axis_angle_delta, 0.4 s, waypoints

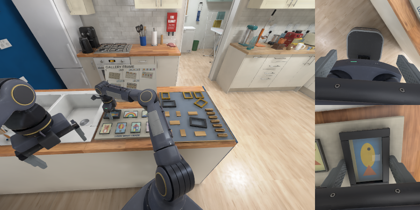R 645 -295 41, 3 -1 -100, 67 -74 3, 76. L 378 -6 281, 0 0 -100, 0 -100 0, 110. Base. Head -50 42. Camera 27 -65 644, 47 -57 -67, -77 -64 0

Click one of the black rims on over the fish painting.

right position: 0.0 0.0 -1.0; rotation: 0.22 0.97 -0.04 1.9; gripper: 6.4
left position: 0.0 0.0 0.0; rotation: -0.79 -0.61 0.03 0.1
base: 0.0 0.0 0.0
head: 0.1 0.0
